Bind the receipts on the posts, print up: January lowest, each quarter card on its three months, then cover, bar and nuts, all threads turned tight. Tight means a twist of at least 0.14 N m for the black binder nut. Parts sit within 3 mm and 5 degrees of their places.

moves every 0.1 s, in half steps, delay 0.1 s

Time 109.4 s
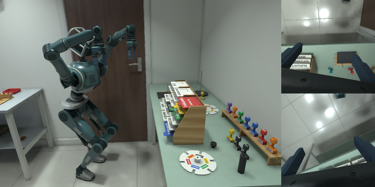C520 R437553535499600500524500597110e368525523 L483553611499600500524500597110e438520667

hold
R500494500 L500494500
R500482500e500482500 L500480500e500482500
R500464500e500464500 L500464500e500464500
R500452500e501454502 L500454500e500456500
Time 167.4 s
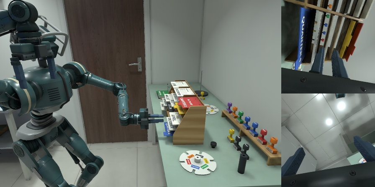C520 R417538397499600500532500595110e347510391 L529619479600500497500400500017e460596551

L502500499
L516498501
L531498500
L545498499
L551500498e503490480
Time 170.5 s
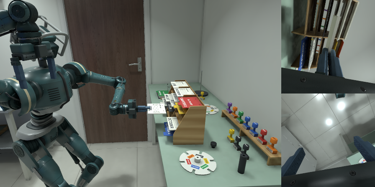C520 R417538397499600500532500595110e347510391 L511614506600502497502400500004e458592577

L501490610501500502500e454462598
L503490609e449456592
L503490609499498503500
L503492611
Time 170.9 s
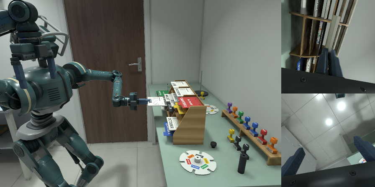C520 R417538397499600500532500595110e347510391 L512612530600504498504400500004e448584598

L505494610
L509496608501498502500
L511496609
L512498611
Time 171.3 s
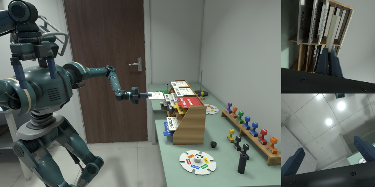C520 R417538397499600500532500595110e347510391 L514610553600505499505400500004e433577615

L512500611501500502500
L516502609
L518502608499498503500
L519504607499498503500
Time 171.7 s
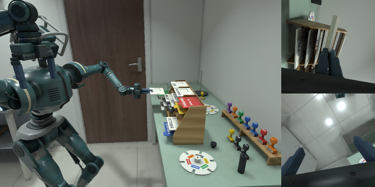C520 R417538397499600500532500595110e347510391 L518611577600507499507400500004e419570623

L520506609501498502500
L524508607501498502500
L526510606
L526510606499500503500
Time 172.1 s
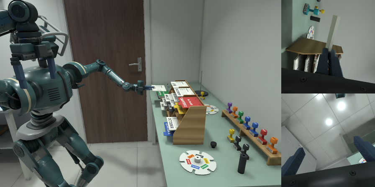C520 R417538397499600500532500595110e347510391 L523612600600508500508400500004e412567626

L524512607500500504500
L524510607
L526510606499498503500
L528510605
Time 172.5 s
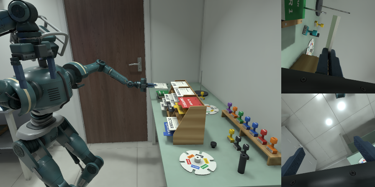C520 R417538397499600500532500595110e347510391 L529614623599510500510401500004e412567626

L527510603
L524512594501498502500
L524512577
L525512548e544522480
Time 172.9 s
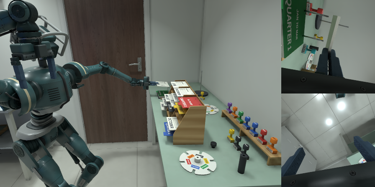C520 R417538397499600500532500595110e347510391 L535617644599512501512401500004e418571624

L523514522498500501500e539516480
L516506505
hold
hold
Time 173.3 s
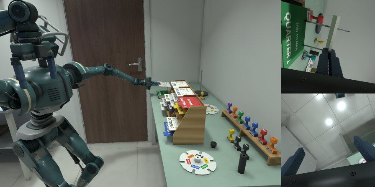C520 R417538397499600500532500595110e347510391 L539619648599512501512401500004e426575619

hold
L496498502
L495498503
L496502502
L499508498
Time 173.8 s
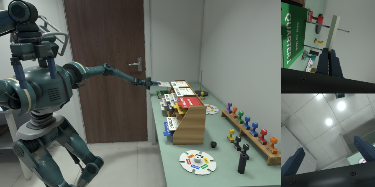C520 R417538397499600500532500595110e347510391 L539619649599512501512401500004e426574620

L502510499
L500508500
L498506501
hold
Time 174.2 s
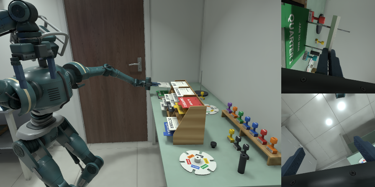C520 R417538397499600500532500595110e347510391 L539620649599512501512401500004e426575619

hold
hold
L500510500
L500522500
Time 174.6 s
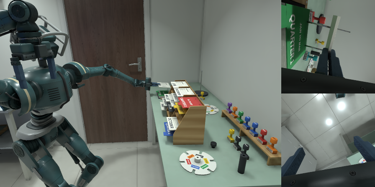C520 R417538397499600500532500595110e347510391 L539621649599512501512401500004e427575619

L500534500
L500542500
L499548498
L500546500
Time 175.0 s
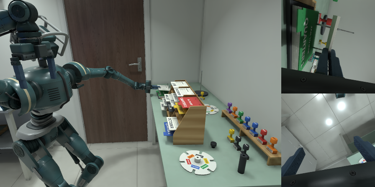C520 R417538397499600500532500595110e347510391 L539629649599512501512401500004e430579617

L500538500
L500528500500500500511
L500514500
hold
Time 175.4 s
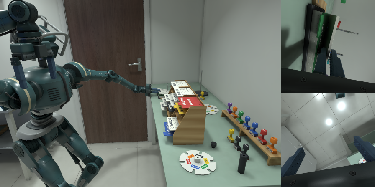C520 R417538397499600500532500595110e347510391 L539636649599512500512401500015e434587612

hold
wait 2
L487498500
L467496497
L451492487
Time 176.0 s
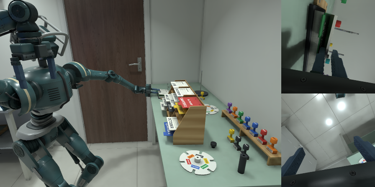C520 R417538397499600500532500595110e347510391 L538636648599512501512401500015e433586613

L447492467499500498503
L462492436
L483494410501502497500
L495496395500504496500
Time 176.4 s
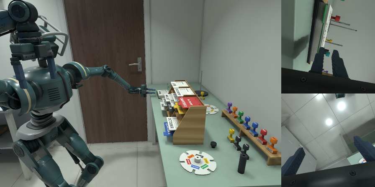C520 R417538397499600500532500595110e347510391 L527634639599511501511401501018e421575622

L497498389500502496500
L496496387500502496500
L497496386502502495500
L498498388502502495500
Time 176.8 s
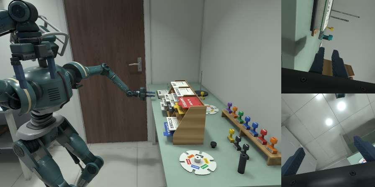C520 R417538397499600500532500595110e347510391 L526634619600509500509400501018e420574623

L497498389500502496500
L497496389500504496500
L496496387500504496500e531518482
L497498389500502496500e539522475
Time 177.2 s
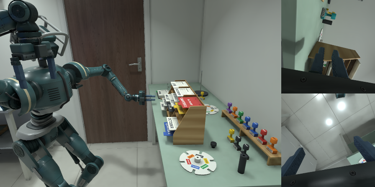C520 R417538397499600500532500595110e347510391 L524633592600505498505400500018e425578620

L497496391500500496500e542526472
L497498394500502496500e541528470
L498496400500502496500
L497498425
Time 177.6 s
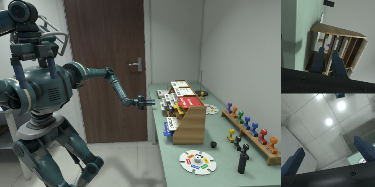C520 R417538397499600500532500595110e347510391 L523633571600502498502400500018e432582615

L497498452499500498500
L500498478
L501500493499502498500
L500500500
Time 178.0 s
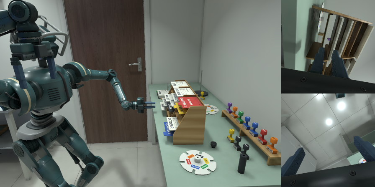C520 R417538397499600500532500595110e347510391 L522632559600500497500400501018e436585610

hold
L503500501
L516506501
L531510500
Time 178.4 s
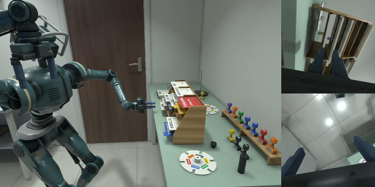C520 R417538397499600500532500595110e347510391 L523632559600500497500400501018e436585610

L543510500
L550506501
L547502500
L538500500
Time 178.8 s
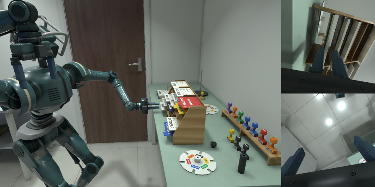C520 R417538397499600500532500595110e347510391 L533634559600500497500400501018e440588606

L520500499
hold
L500500500
L500500500501500502482
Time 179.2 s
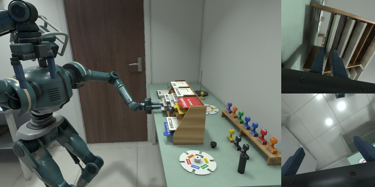C520 R417538397499600500532500595110e347510391 L536634559600500497500400501018e441589605

hold
hold
hold
hold
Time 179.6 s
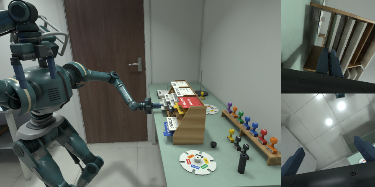C520 R417538397499600500532500595110e347510391 L536634559600501497501400500004e441588605

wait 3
L485498501
L467496501
L440494502
L420494501e474484527
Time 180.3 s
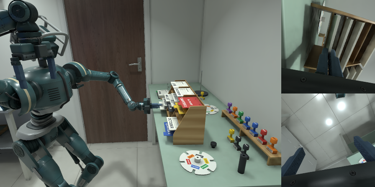C520 R417538397499600500532500595110e347510391 L533634559600501497501400500004e440588607

L407494503
L408492509
L426490532
L450488555500498500500
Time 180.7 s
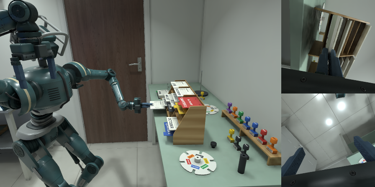C520 R417538397499600500532500595110e347510391 L514633560600501497501400500004e433584614

L472486580501498502500
L486484595
L502480603499500503500
L515480603500498504500
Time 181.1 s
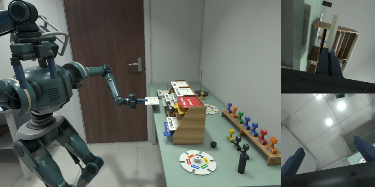C520 R417538397499600500532500595110e347510391 L507629579600502498502400500004e419573623

L527482601500498504500
L537482598500498504500
L541482596
L541482596502498504500
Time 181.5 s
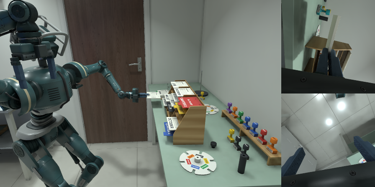C520 R417538397499600500532500595110e347510391 L514625600600506499506400500004e413567626

L539484597500498504500
L541482596
L541482596500498504500
L541482596
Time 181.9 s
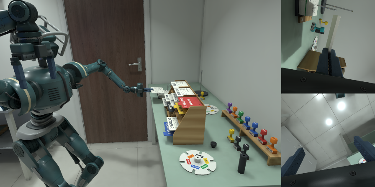C520 R417538397499600500532500595110e347510391 L522622619600508499508400500004e413567626

L538484595500498504500
L539486592
L539488584499498503500
L535494567499498503500
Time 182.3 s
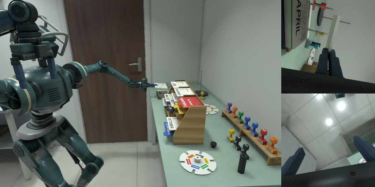C520 R417538397499600500532500595110e346510391 L532618639599511500511401500004e417570624

L528502542
L524508517
L515508503
hold
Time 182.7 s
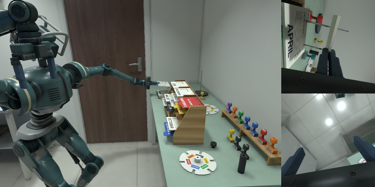C520 R417538397499600500532500595110e346510391 L538618649599512501512401500004e424575620

hold
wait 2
L499500498
L499502498
L499506498
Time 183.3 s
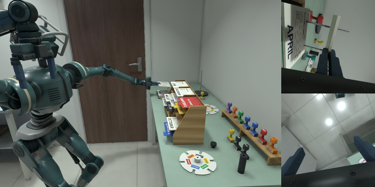C520 R417538397499600500532500595110e347510391 L539619648599512501512401500004e425576620

L499510498
L500510500
hold
L500502500
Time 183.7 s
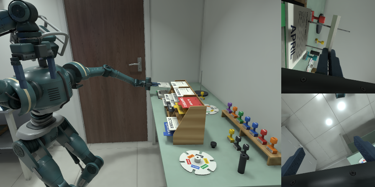C520 R417538397499600500532500595110e347510391 L539621648599512501512401500004e425577620

hold
hold
L500516500
L500532500
L502546499
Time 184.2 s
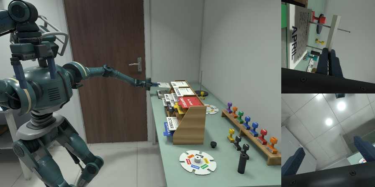C520 R417538397499600500532500595110e347510391 L539622648599512501512401500004e426578619

L500554500
L500548500
L500538500500500500510
L500522500
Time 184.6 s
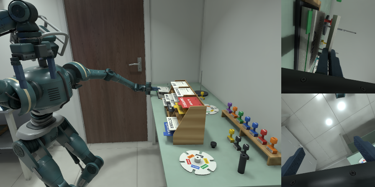C520 R417538397499600500532500595110e347510391 L539632648599512500512401500004e430585615

hold
hold
hold
hold
L485498501
